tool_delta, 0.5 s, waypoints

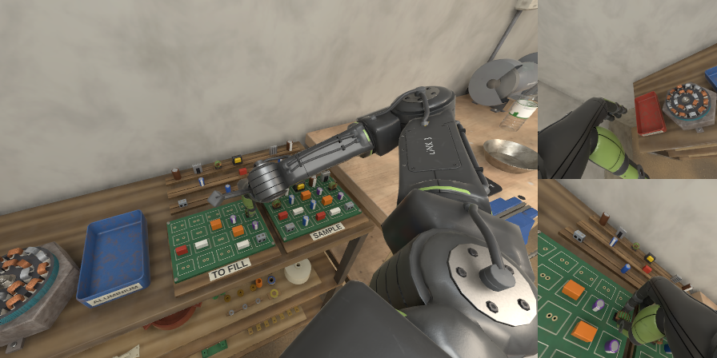R -53 511 418, 0 100 0, -36 0 93, 1, tips 16 35 124, 17 57 126, 7 45 63, -10 42 56, -22 42 51. L -569 216 1, 0 100 0, 66 0 -75, 96, tips 15 12 123, 21 -106 124, 4 -106 125, -13 -107 122, -28 -104 102. Base. Head -42 43. Camera 546, 0 69 73, 100 0 0

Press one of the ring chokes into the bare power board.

R500500509499500498499t505535483i506466481m500500500r500500500l501500501 L500501500500500500500 B500500500
